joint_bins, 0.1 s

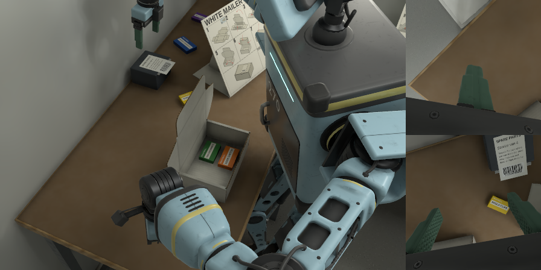R joints 112 77 -90 114 93 -97 73, 389 -414 281, 10 -3 -99, -58 -81 -3, 91. L joints 105 45 -106 112 -100 74 -111, 449 203 149, 17 0 -98, 0 -100 0, 0. Torso joints 511. Base. Camera 415 632 1015, -13 -63 -76, -98 18 1

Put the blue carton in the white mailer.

123 143 127 131 126 132 122 211 128 128 128 129 128 128 129 1 128 128 128 128
